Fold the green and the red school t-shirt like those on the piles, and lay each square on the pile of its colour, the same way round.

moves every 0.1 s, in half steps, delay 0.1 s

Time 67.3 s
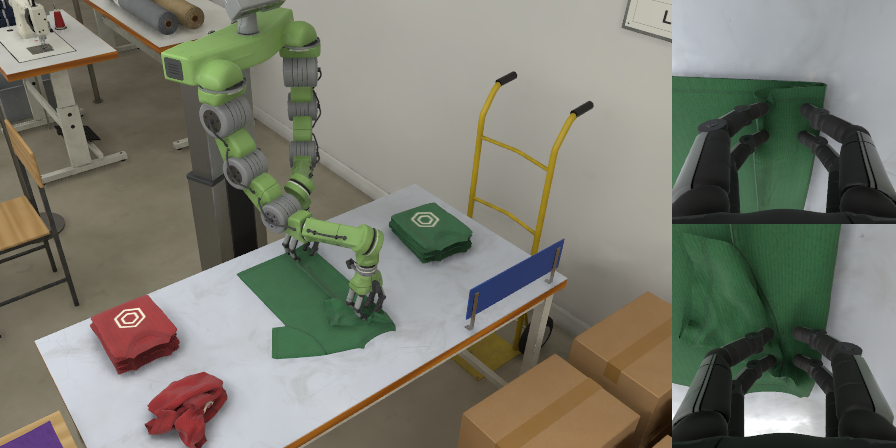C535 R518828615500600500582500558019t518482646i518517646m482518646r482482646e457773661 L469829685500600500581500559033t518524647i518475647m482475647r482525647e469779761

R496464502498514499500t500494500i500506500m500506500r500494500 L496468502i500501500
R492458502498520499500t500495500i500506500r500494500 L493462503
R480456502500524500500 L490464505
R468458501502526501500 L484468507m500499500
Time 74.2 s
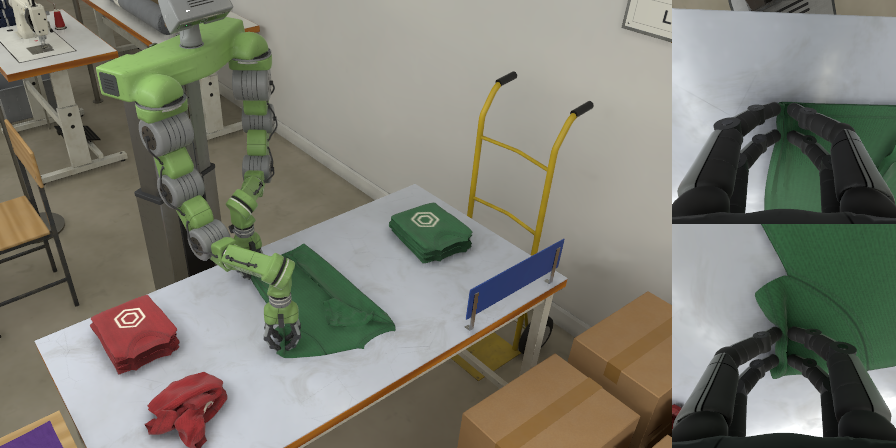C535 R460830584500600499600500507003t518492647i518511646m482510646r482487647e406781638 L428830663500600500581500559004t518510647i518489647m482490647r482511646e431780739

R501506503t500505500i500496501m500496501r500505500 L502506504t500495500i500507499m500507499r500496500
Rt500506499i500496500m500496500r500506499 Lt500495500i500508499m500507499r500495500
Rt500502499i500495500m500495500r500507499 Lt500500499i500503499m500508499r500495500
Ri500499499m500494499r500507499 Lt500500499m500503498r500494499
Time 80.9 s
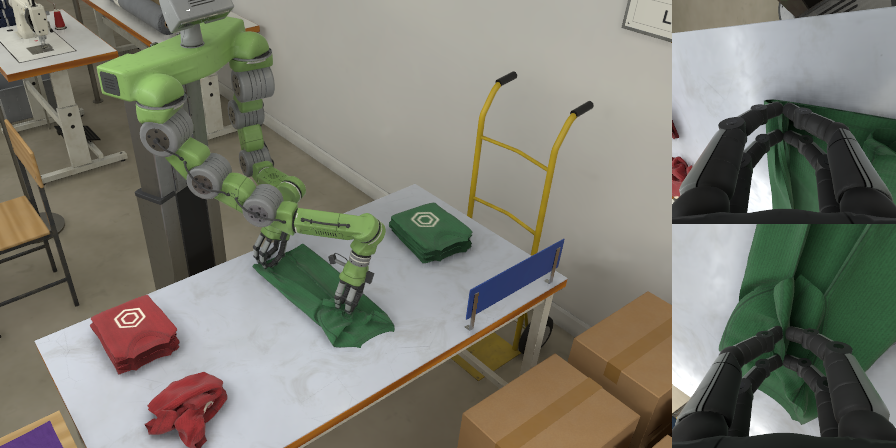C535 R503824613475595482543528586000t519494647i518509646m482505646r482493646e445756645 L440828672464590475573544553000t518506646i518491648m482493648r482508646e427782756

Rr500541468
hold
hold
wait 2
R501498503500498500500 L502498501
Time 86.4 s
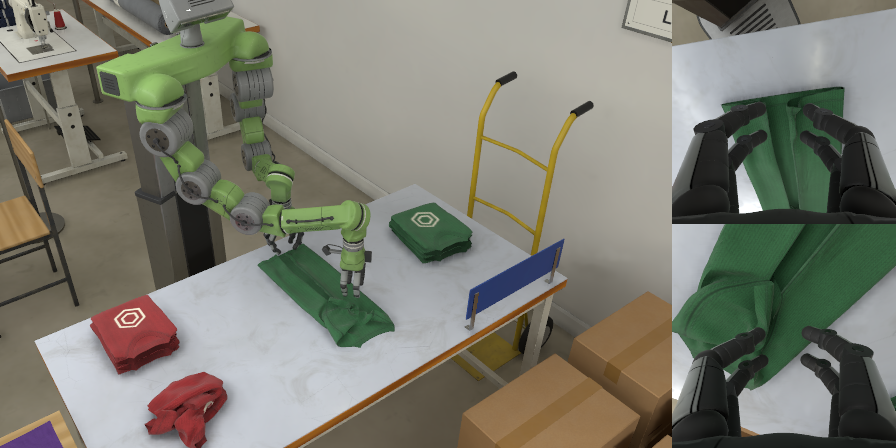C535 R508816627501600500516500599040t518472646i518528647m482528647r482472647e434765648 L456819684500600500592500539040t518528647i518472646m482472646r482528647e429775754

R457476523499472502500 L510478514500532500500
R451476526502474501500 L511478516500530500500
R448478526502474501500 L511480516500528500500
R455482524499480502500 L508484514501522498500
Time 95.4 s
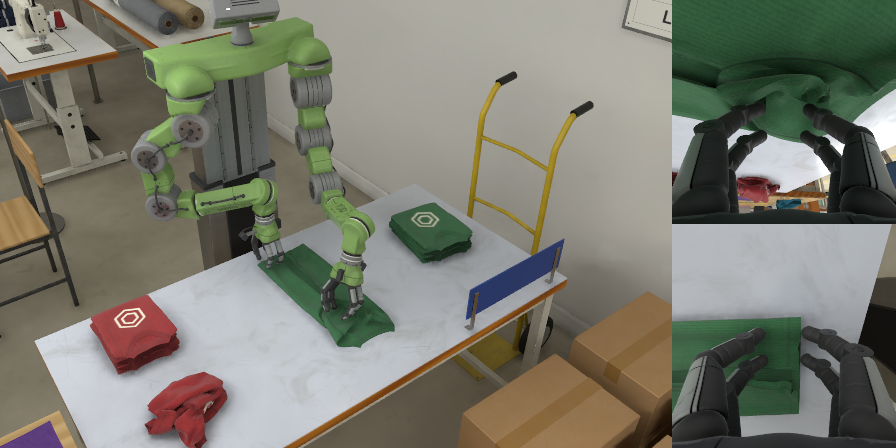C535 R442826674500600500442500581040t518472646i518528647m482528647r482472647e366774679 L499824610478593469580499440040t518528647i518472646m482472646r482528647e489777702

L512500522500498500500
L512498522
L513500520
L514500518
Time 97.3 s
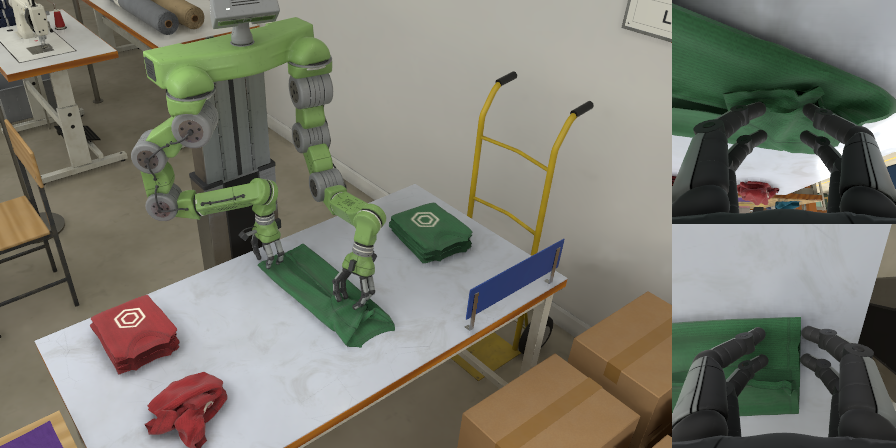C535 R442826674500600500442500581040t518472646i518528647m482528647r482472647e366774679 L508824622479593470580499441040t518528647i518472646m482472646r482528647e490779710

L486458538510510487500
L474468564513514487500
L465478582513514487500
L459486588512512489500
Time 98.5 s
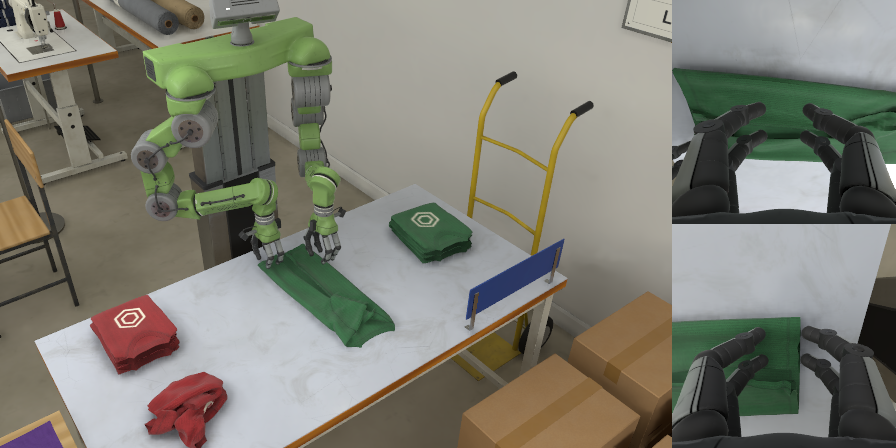C535 R442826674500600500442500581040t518472646i518528647m482528647r482472647e366774679 L484815667496600492566497425040t518528647i518472646m482472646r482528647e477776742

L446512579507508497500
L446516579507506497500
L447524578509506496500
L451532571509508496500
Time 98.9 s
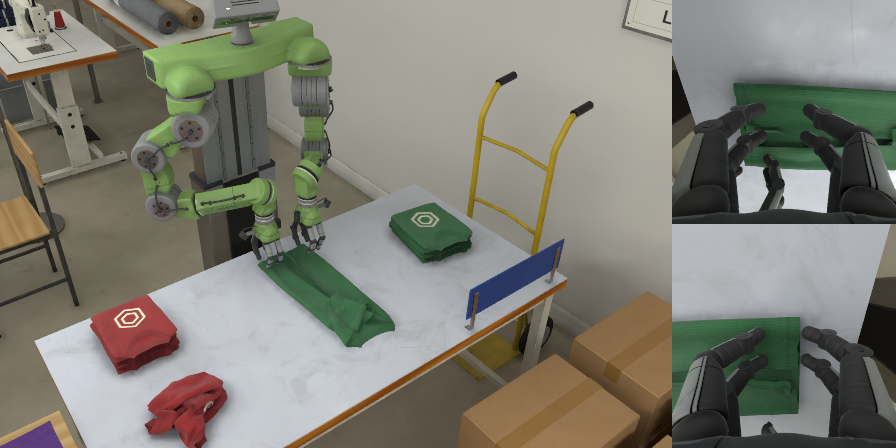C535 R442826674500600500442500581040t518472646i518528647m482528647r482472647e366774679 L472819686499600497562498421040t518528647i518472646m482472646r482528647e482774762

L469540546507508497500
L485540521
L494526506
hold
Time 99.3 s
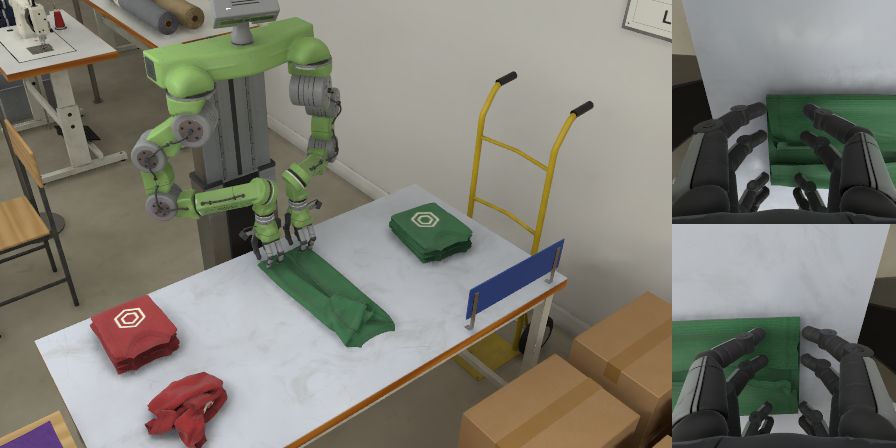C535 R442826674500600500442500581040t518472646i518528647m482528647r482472647e366774679 L467826692501600500559500419040t518528647i518472646m482472646r482528647e487775765

R500500500
hold
L500502500
R500506500 L500506500
R501512498 L503510499
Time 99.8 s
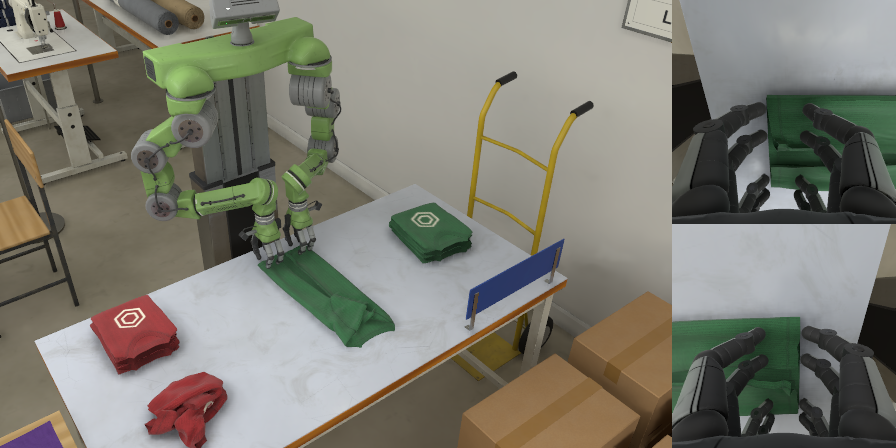C535 R442826674501600500442500581040t518472646i518528647m482528647r482472647e366774679 L467827692500600500559500419040t518528647i518472646m482472646r482528647e486776766

R503514499 L503514499500502500500
R502512501 L500514500
R500508500501500503500 L500508500
hold
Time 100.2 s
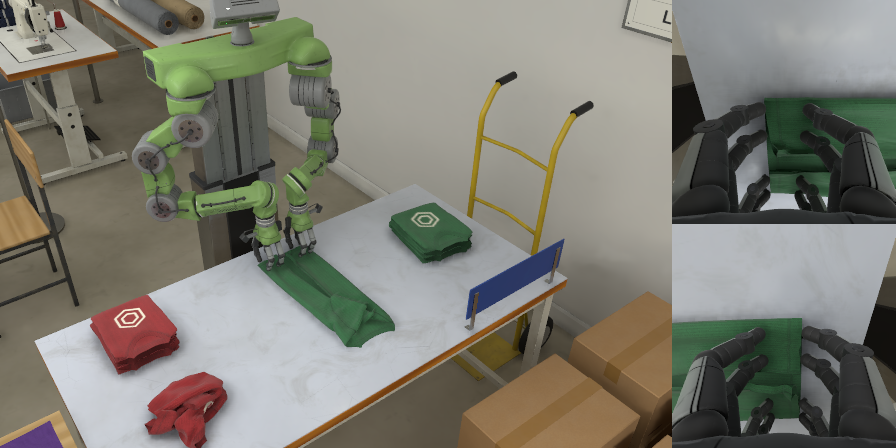C535 R443829674500600500442500581040t518472646i518528647m482528647r482472647e367774679 L467829692500600500558500419040t518528647i518472646m482472646r482528647e486776766

R500500500500500500500
hold
Rr500499500
hold
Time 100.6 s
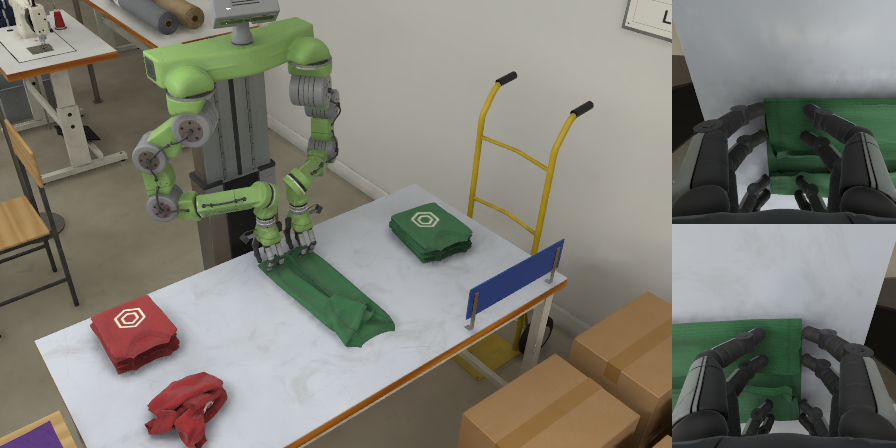C535 R443829674500600500442500581040t518472646i518528647m482528647r482472647e367775679 L467829692500600500558500419040t518528647i518472646m482472646r482528647e486776766

R500502500 L500502500
R500506500 L500504500
R500506500
R500506500 L500504500
hold
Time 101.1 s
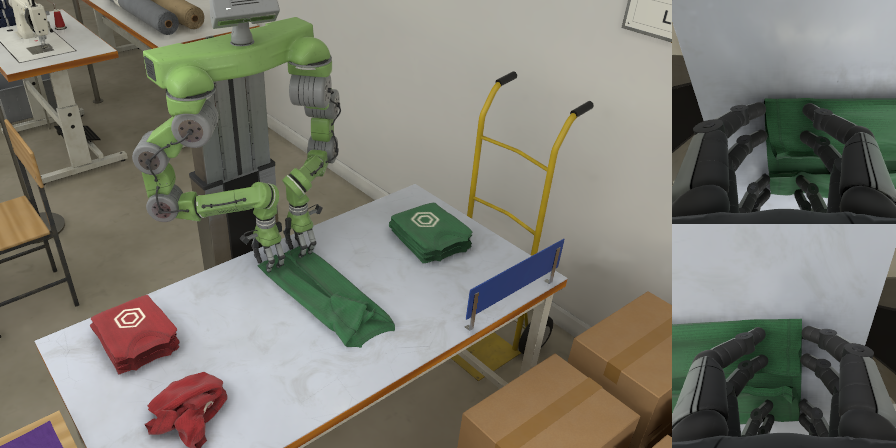C535 R443830674500600500442500581040t518472646i518528647m482528647r482472646e366775679 L467830692500600500558500419040t518528647i518472646m482472646r482528647e486776766

hold
hold
Rt500504500i500495500m500495500r500504501 L501504498t500495500i500504500m500504500r500495500
R502506497 L502504497
R503506495t500504500i500495500m500495500 L502504497t500495500i500504500m500504500
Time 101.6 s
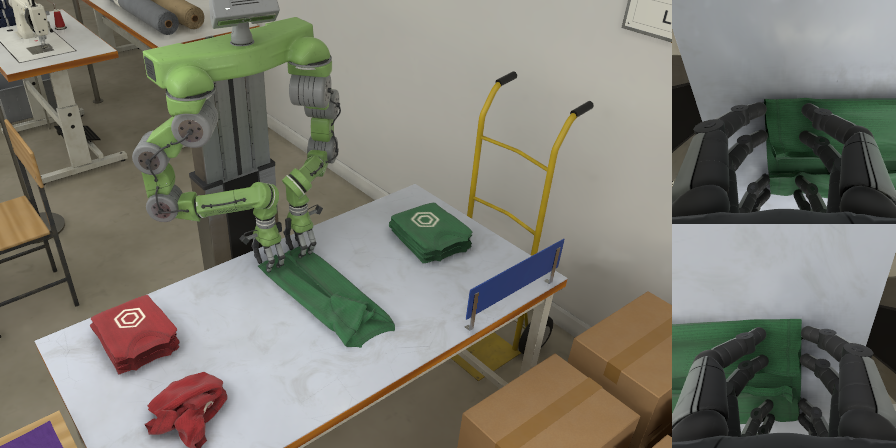C535 R443830674501600499442501581034t518475646i518525647m482525647r482474646e366775679 L468830692500600499558499419034t518525647i518474646m482474646r482525646e486776766

R503504495t500504500i500495500m500495500r500504500 L504504498t500495500i500504500m500504500r500496500
R503504495t500504500i500495500m500495500r500504500 L505506496t500495500i500504500m500504500r500496500
R503506495t500504501i500495500m500495500r500504501 L505506496t500495500i500504500m500504500r500496500
R503506495t500504501i500495500m500495500r500503501 L504504498t500495500i500504500m500504500r500496500
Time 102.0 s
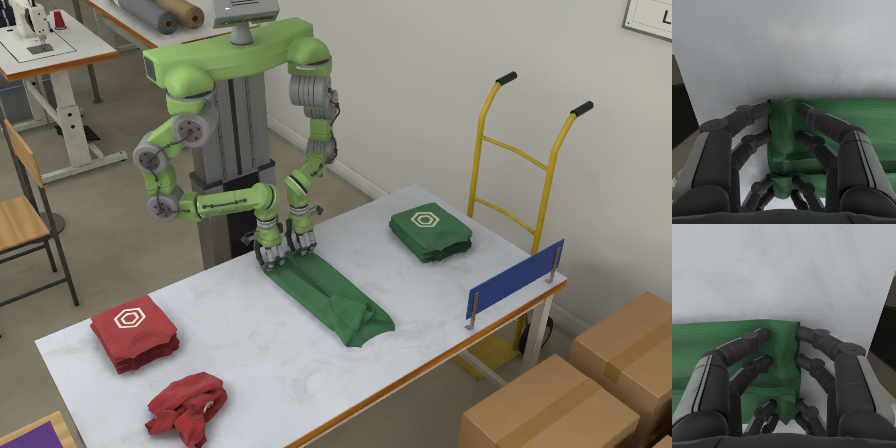C535 R444830673500600500442501581024t518480646i518520647m482520647r482479646e368775680 L468830690500600499558499419024t518519646i518479646m482479646r482520646e485777765

R503504495t500504500i500495500m500495500r500503501 L504506498t500496500i500504500m500504500
R502506497t500505500i500495500m500494500r500504501 L504506498t500496500i500504500m500504500r500497501
R503506495t500505500i500495500m500494500r500504501 L504506498t500496500i500504500m500504500r500497501
R501506494t500505500i500495500m500494500r500504501 L505506496t500496500i500504500m500504500r500497501
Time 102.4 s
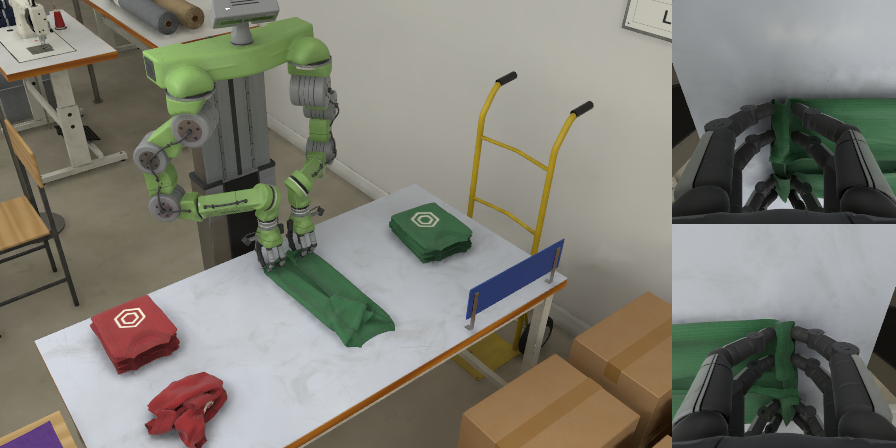C535 R445830672500600500442501581013t518486647i518514647m482514647r482485646e369775680 L469830689500600499558499419015t518514646i518483646m482483646r482516646e484777764

R501506494t500505500i500495500m500494500r500504501 L505506496t500496500i500504500m500504500r500497500
R502506497t500505500i500494500m500493499r500504501 L505506496t500496500i500504500m500504500r500497500
R502506497t500505500i500494500m500492499r500504501 L505506496t500496501i500505500m500505500r500497501
R500508496t500506499i500493499m500496498r500505500 Lm500505500r500497501
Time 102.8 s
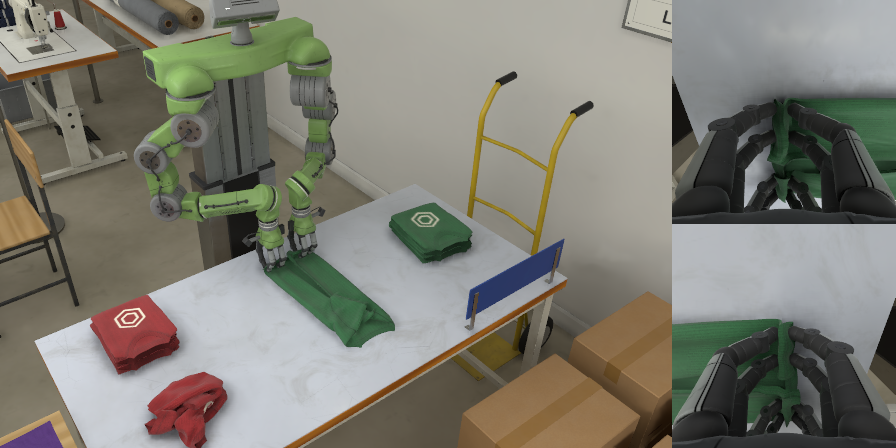C535 R445830671500600500442500581006t518489647i518512648m482513648r482488647e369775681 L470830688500600499558499419010t518510646i518484647m482485647r482512646e484777764

R500508496t500501499i500491498r500500499 Lt500496501i500506500m500506500r500497501
R499506497t500508497i500486494m500485494r500510496 Lt500500499i500502499m500507499r500495500
Rt500520490i500470483m500468483r500526486 L502506501m500508499r500495500
Rt500530482i500458470m500456471r500540474 Lt500500499m500504498r500494499
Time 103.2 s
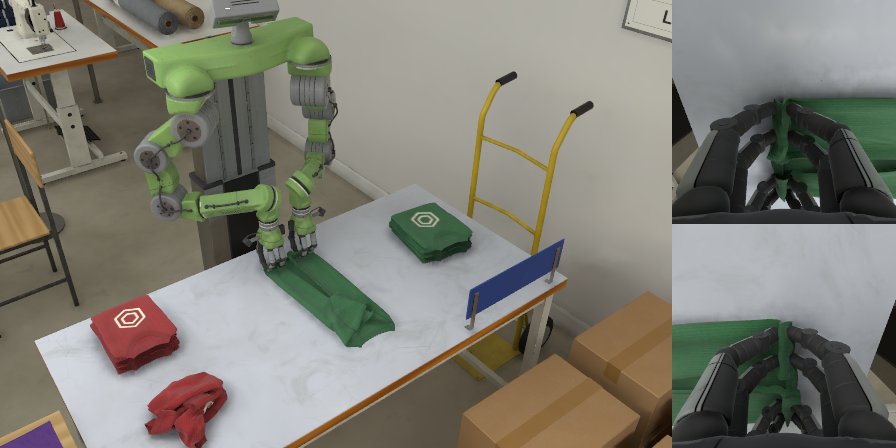C535 R445830670500600500442500581003t518491647i518509648m482511647r482490646e370775681 L470830688500600499558499419010t518510646i518484647m482487648r482510647e483777763

Rt500532479i500456466m500455466r500542470 Lt500487495i500520492m500520491r500483492
R500506500 Lt500476488i500535481m500536478r500468480
L500506500t500469480i500544469m500545466r500458467
Li500543470m500544467r500459469
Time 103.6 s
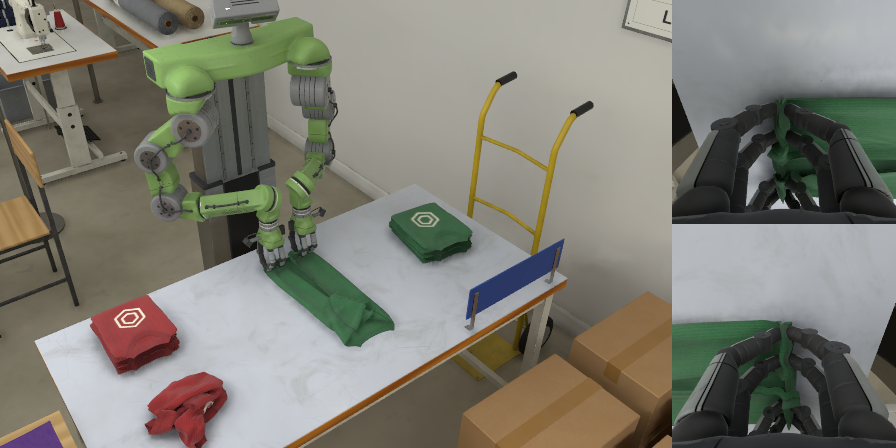C535 R445830670500600500442500581001t518492646i518509647m482510647r482491645e370776681 L470830688500600500558499419002t518505645i518487646m482489647r482508646e483777763

Lm500543468
Lr500460470
Lt500473482
R501500498 L503500499
R503488495498500499500 L505488496
R507472488 L508472491498500499500
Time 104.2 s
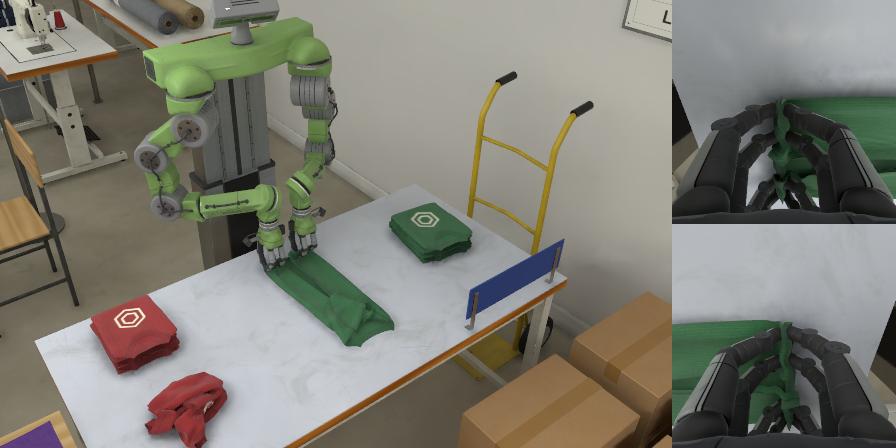C535 R446829670500600499442501581001t518492646i518509647m482510647r482492645e370775681 L470829688500600500558500419002t518505645i518487646m482489647r482508646e483777763

R512456481497500498500 L513454482495500497500
R517446477495500497500 L518446476495500497500
R522446472493500496500 L521448471496500495500
R525450468492500495500 L526452467494500494500
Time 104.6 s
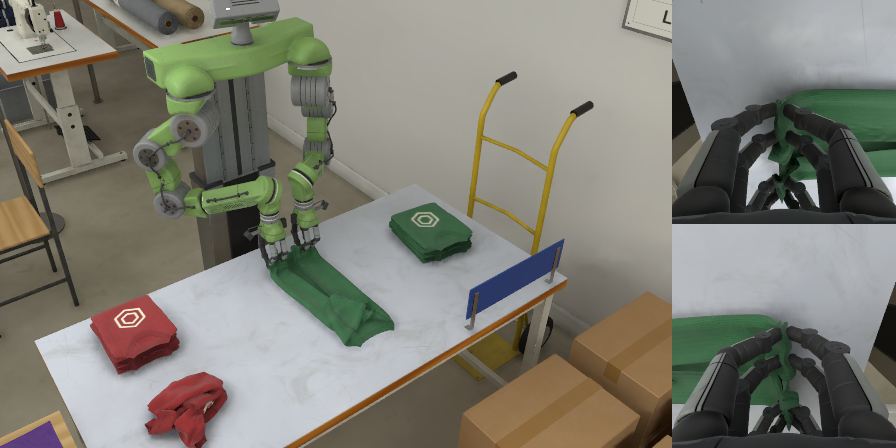C535 R449819665503600496442505581001t518492646i518509647m482510647r482492645e374773681 L474819683502600496558496419002t518505645i518487646m482489647r482508646e481775759

R527454465492500495500 L528454463493500493500
R529458461493500496500 L529456461493500496500
R530460460493500496500 L529458461493500496500
R530460460493500496500 L529462461494500494500
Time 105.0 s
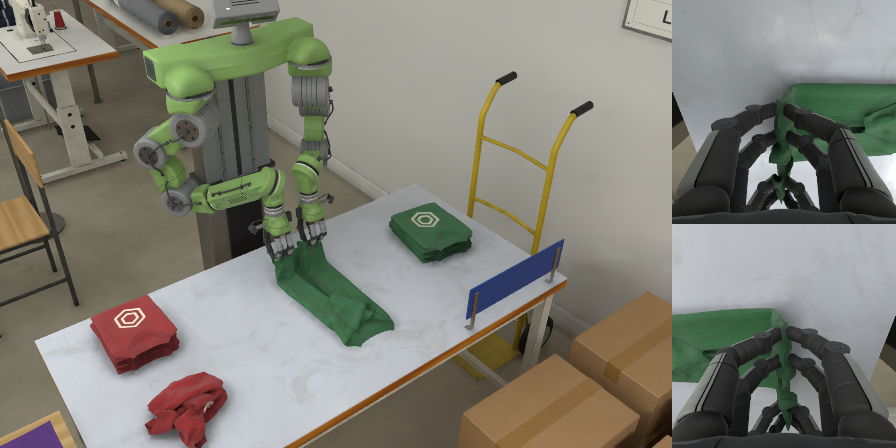C535 R455809657506599491442511581001t518492646i518509647m482510647r482492645e381771682 L480809675506599492558490419002t518505645i518487646m482489646r482508646e479773752

R532460461493500496500 L530462460493500493500
R532460461493500496500m500455467 L530460460492500495500
R530460460492500495500 L530460460493500496500
R530460460492500495500 L530460460494500494500m500543469
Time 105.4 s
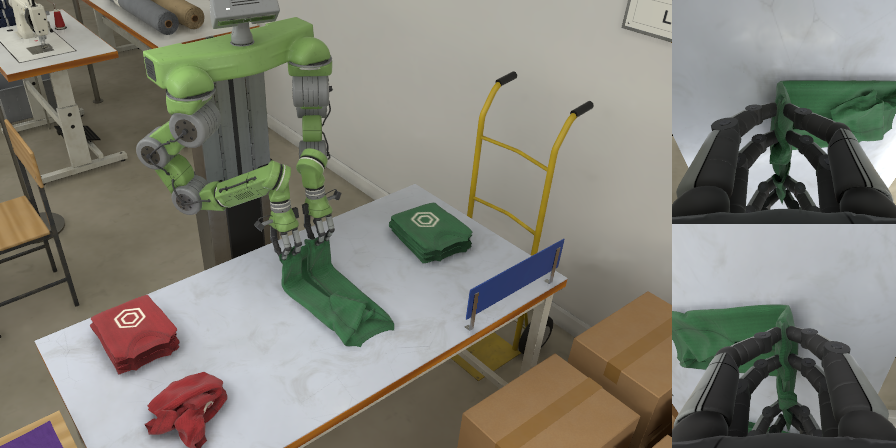C535 R462801648509599486442516580001t518492646i518509647m482510647r482492645e389769680 L487801666509599487558484420002t518505645i518487646m482489646r482508646e478770744

R530460460493500496500 L530460460494500494500
R530460460493500496500 L530460460493500496500
R530462460494500494500 L531462458493500496500
R533462459494500494500 L533464459493500496500
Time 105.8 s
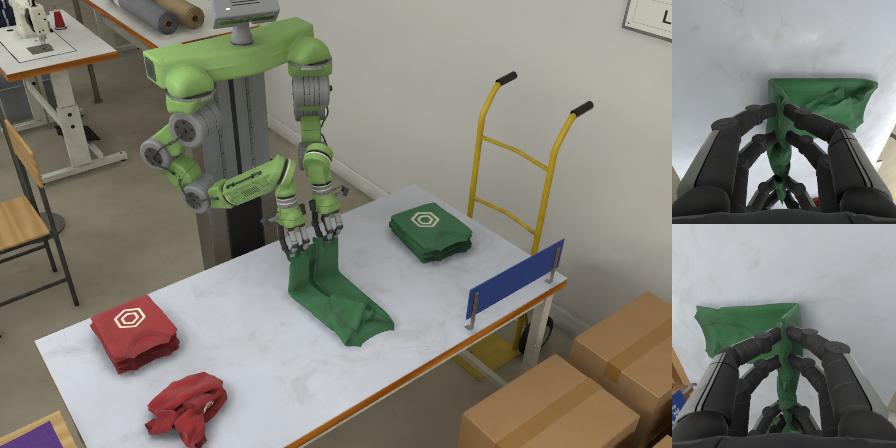C535 R469793639512598482443522579001t518492646i518509647m482510647r482491645e397766677 L494793657512598483557479421002t518505645i518487646m482489646r482508646e478767735

R531464458493500496500 L531464458492500495500
R528468463493500496500 L528466463493500496500
R522474472493502496500 L521474471496500495500
R514482481 L513484482
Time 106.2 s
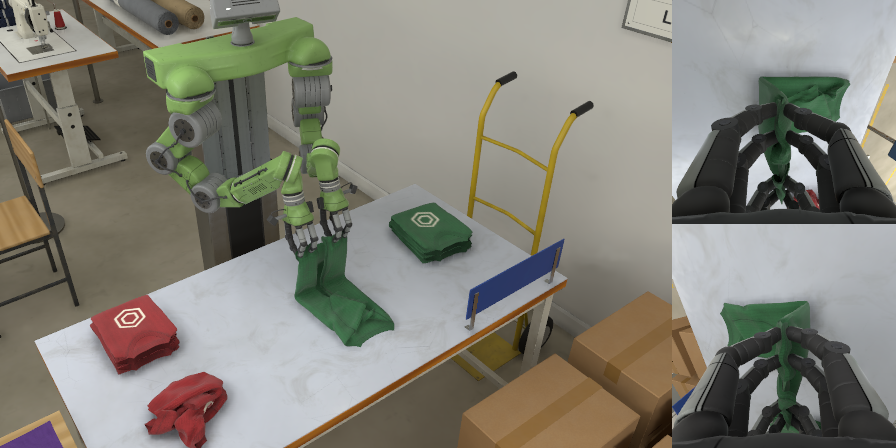C535 R475786631515597478444526578001t518492646i518509647m482510647r482491645e405763674 L500786649515597479556474421002t518505645i518487646m482489646r482508646e479765727

L504492493497500498500
L500496500
hold
hold
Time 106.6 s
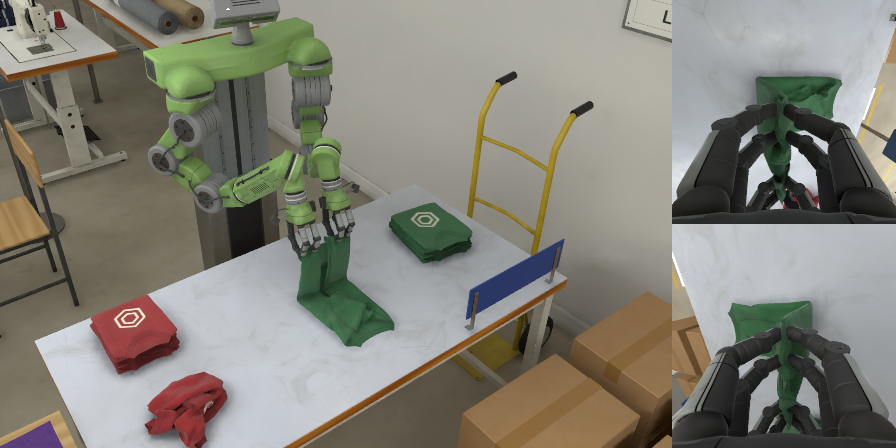C535 R476785630515596478444527578001t518492646i518509647m482510647r482491645e406763673 L501785648516596478556473422002t518505645i518487646m482489646r482508646e480765726

hold
hold
hold
hold
R508500491502500501500 L506500490502500501500
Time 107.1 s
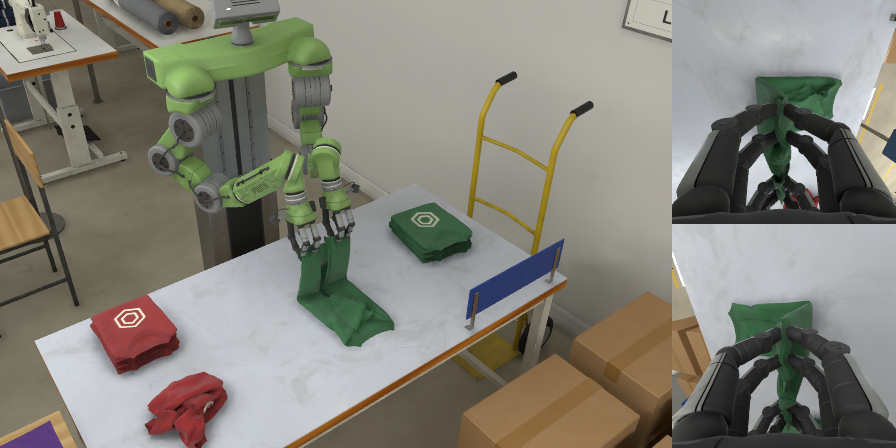C535 R476785630515596478444527578001t518492646i518509647m482510647r482491645e406763673 L501785648516596478556473422002t518505645i518487646m482489646r482508646e480765726

R517504477503500502500 L517504477505500503500
R529510461507500504500 L529510461508500505500
R537516452510500506500 L537516452509500508500
R540520447512500507500 L538520446509500508500
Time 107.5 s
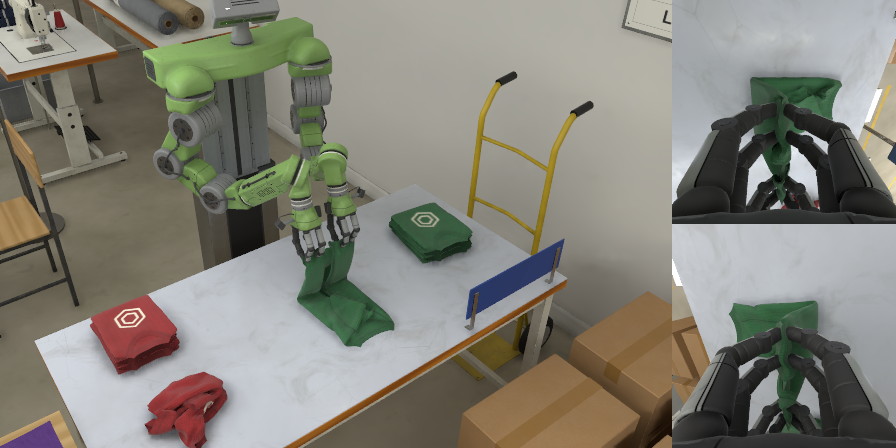C535 R481787623512598483443521579001t518492646i518509647m482510647r482491645e414761668 L506788640512598484557480421002t518505645i518487646m482489646r482508646e483762717

R539522449510500506500 L537522448509500508500
R536524450510500506500 L537524452510500506500
R534528453510500506500 L536528454509500508500
R533532455512500507500 L533532455509500508500
